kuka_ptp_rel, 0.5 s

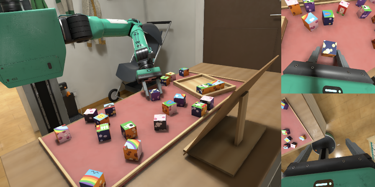R joints 115 45 -89 107 -67 102 -115, 515 -199 330, 0 0 -100, 0 -100 0, 110. L joints 104 117 -130 134 54 -29 15, 393 454 31, 70 -19 -68, -26 -96 0, 52. Torso joints 589. Base. Camera 1077 73 385, -83 38 -41, 46 88 -11

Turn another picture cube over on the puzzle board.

R: PTP_REL {A1 0.02, A2 -0.06, A3 0.00, A4 -0.13, A5 0.02, A6 0.05, A7 -0.06}
L: PTP_REL {A1 -1.51, A2 -8.22, A3 7.73, A4 -0.32, A5 8.42, A6 -18.10, A7 2.48}
